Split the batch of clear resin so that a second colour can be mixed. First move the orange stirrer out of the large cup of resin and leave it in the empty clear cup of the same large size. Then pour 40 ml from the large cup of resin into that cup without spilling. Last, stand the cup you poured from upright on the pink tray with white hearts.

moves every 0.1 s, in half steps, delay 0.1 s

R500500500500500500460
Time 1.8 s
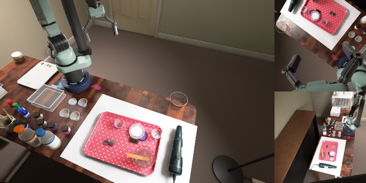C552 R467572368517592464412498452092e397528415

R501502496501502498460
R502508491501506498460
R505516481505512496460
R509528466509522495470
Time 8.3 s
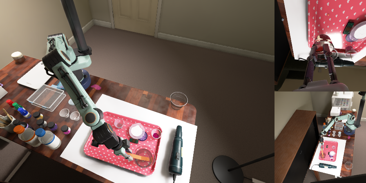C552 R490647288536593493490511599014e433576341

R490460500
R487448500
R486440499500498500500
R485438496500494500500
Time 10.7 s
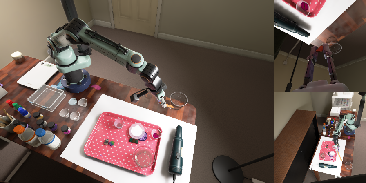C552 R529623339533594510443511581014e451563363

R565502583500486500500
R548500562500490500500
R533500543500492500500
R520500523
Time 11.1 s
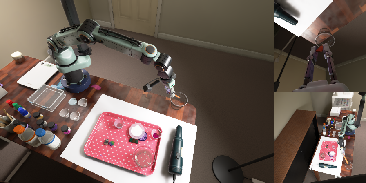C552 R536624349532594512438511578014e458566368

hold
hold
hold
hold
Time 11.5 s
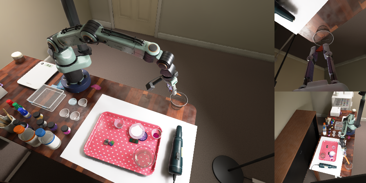C552 R537624350532594512438511578014e459567369

hold
hold
hold
hold
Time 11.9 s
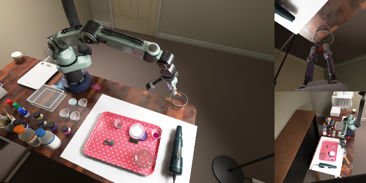C552 R537624350532594512438511578014e459567369

hold
hold
hold
hold
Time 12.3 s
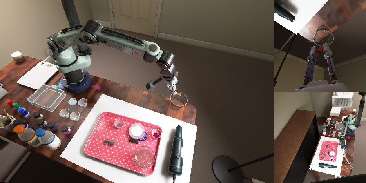C552 R537624350532594512438511578014e459567369

hold
hold
hold
hold
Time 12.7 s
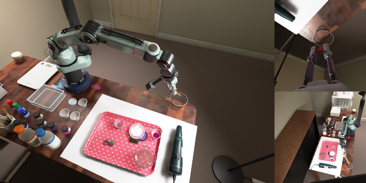C552 R537624350532594512438511578014e459567369

hold
hold
hold
hold
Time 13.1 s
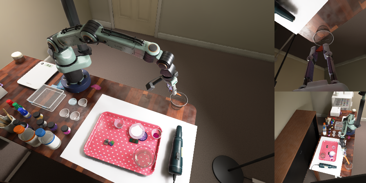C552 R537624350532594512438511578014e459567369

hold
hold
hold
hold
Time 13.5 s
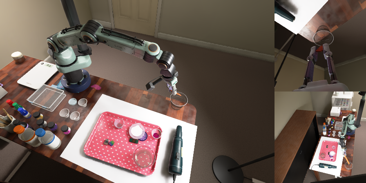C552 R537624350532594512438511578014e459567369

hold
hold
hold
hold
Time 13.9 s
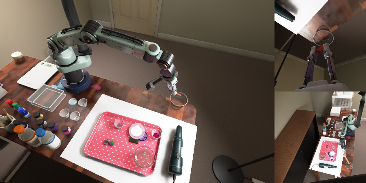C552 R537624350532594512438511578014e459567369

hold
hold
hold
hold
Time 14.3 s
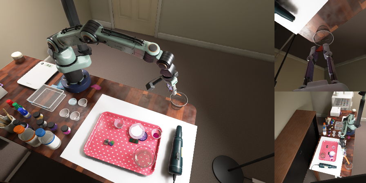C552 R537624350532594512438511578014e459567369

hold
hold
hold
hold
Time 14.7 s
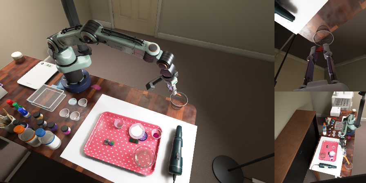C552 R537624350532594512438511578014e459567369

hold
hold
hold
hold
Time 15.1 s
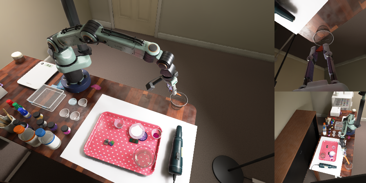C552 R537624350532594512438511578014e459567369

hold
hold
hold
hold
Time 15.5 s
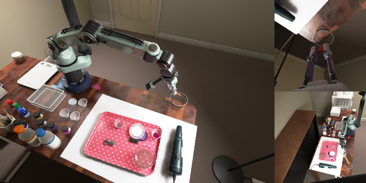C552 R537624350532594512438511578014e459567369

hold
hold
hold
hold
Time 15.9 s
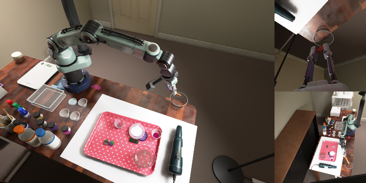C552 R537624350532594512438511578014e459567369

hold
hold
hold
R502506501
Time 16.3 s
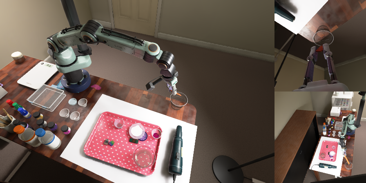C552 R537624350532594512438511578014e459567369

R502516501
R505534504
R508550506
R512568507
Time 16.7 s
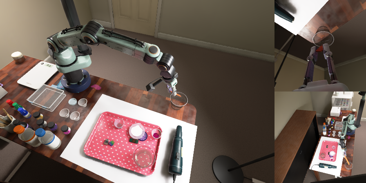C552 R538629350532594512438511578014e459569368

R514582508502500501500
R514584508
R514578508
R512562507
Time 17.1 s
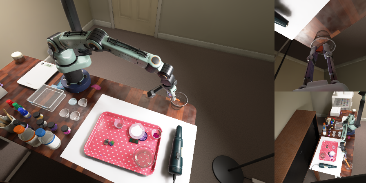C552 R540641351532594513438510578014e463576368

R509548505
R505532504
R503522502
R502512501
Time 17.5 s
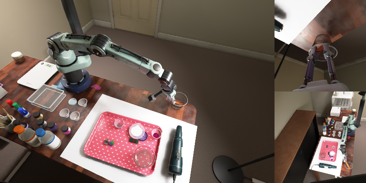C552 R541647352532594513438510578014e464580368

R502506501500500500526
hold
hold
hold
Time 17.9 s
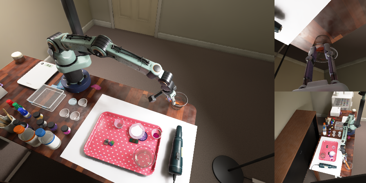C552 R541648352532594513438510578034e464581368

hold
hold
hold
hold
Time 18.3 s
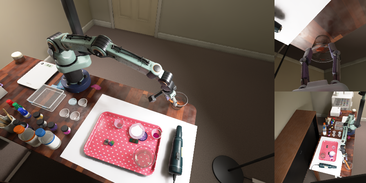C552 R541648352532594513438510578040e464581368

hold
R500498500
R497490498499500502500
R495476496497498500500
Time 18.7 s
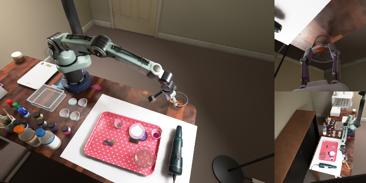C552 R541647352531594513438510578040e464581368

R489454494494496501500
R482436491490492503540
R472436484485488503540
R467448477479482507540
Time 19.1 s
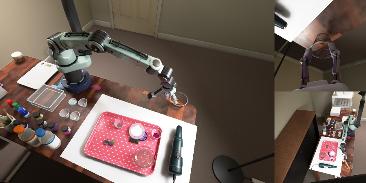C552 R539639351530595509435513575041e462574369

R460472469472476506540e481452508
R454490465468472508540
R451502459465470509500
R447506457463470509500
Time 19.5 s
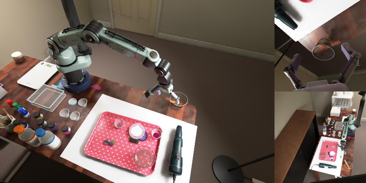C552 R532636345526597498425522562092e459566371

R447508457463468509500
R449508455463468509500
R449508455463468509500
R447508457461468511500
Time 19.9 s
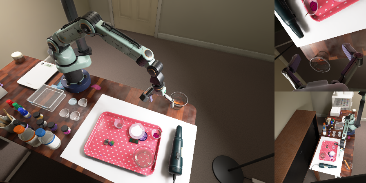C552 R524637339523596482414529543092e457560374

R447508457461468511500
R447508457463468509500
R449510455463468509500
R450510456463468509500
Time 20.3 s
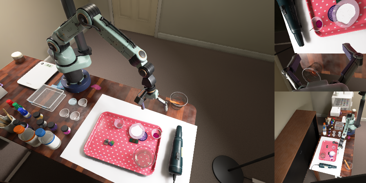C552 R516639332523592467407531520092e456556378

R450508456463468509500
R449508458463468509500
R449508458463468509500
R449508458463468509500
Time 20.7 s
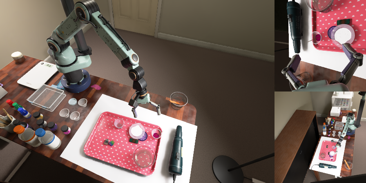C552 R508640325526584453404528497092e455554380

R450508456463468509500
R450510456463470509500
R450510456463470509500
R449510458463470509500
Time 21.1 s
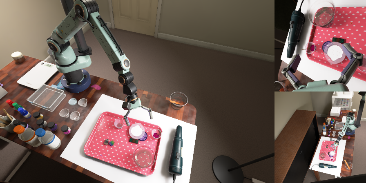C552 R499642317532573440406519473092e454553381

R455514457464470510500
R466520456465472509500
R483530454471474508500
R498540453474476508500
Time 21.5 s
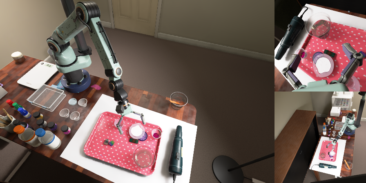C552 R494645310538564433410508456092e456556378

R511546453478480506500
R517548458482484504500
R517540468488490503500
R513528477492494501500
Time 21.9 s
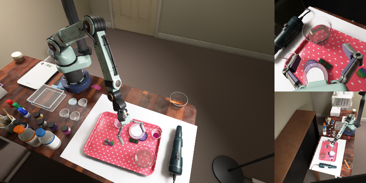C552 R496652304542559431414502449092e460566373

R508516486494496501500
hold
hold
hold
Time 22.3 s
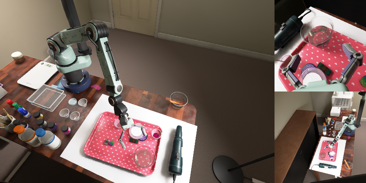C552 R497654302543557430415500447092e461569372

hold
hold
hold
hold
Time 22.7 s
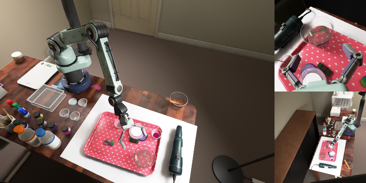C552 R497654302543557430415500447092e461569372

hold
hold
hold
hold
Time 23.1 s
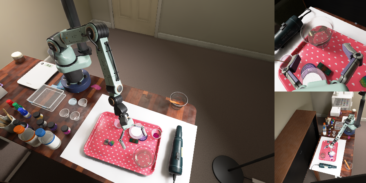C552 R497654302543557430415500447092e461569372

hold
hold
hold
hold
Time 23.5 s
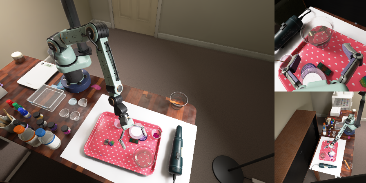C552 R497654302543557430415500447092e461569372

hold
hold
hold
hold
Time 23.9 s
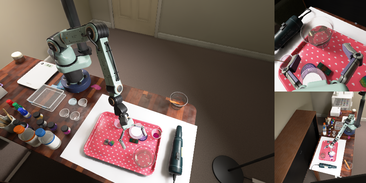C552 R497654302543557430415500447092e461569372

hold
hold
hold
hold
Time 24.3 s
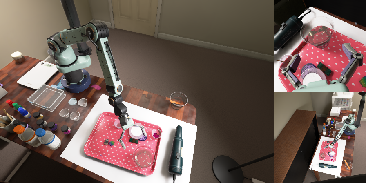C552 R497654302543557430415500447092e461569372

hold
hold
hold
hold
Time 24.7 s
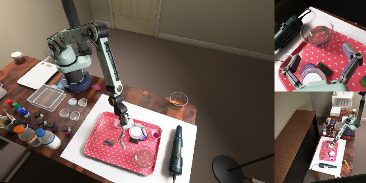C552 R497654302543557430415500447092e461569372

hold
hold
hold
hold
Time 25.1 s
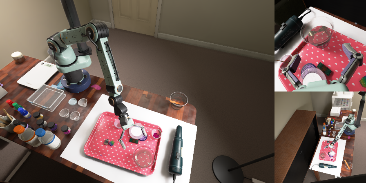C552 R497654302543557430415500447092e461569372

hold
hold
hold
hold
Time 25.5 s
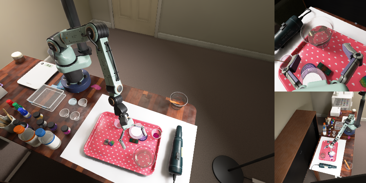C552 R497654302543557430415500447092e461569372

hold
hold
hold
hold
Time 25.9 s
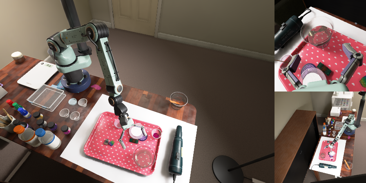C552 R497654302543557430415500447092e461569372

hold
hold
hold
hold
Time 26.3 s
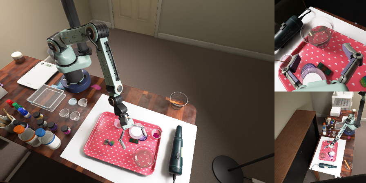C552 R497654302543557430415500447092e461569372

hold
hold
hold
hold
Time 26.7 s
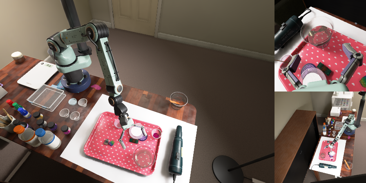C552 R497654302543557430415500447092e461569372

hold
hold
hold
hold
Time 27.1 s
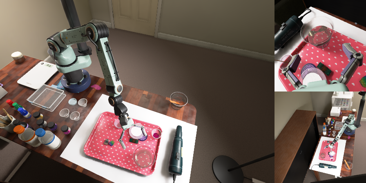C552 R497654302543557430415500447092e461569372

hold
hold
hold
hold
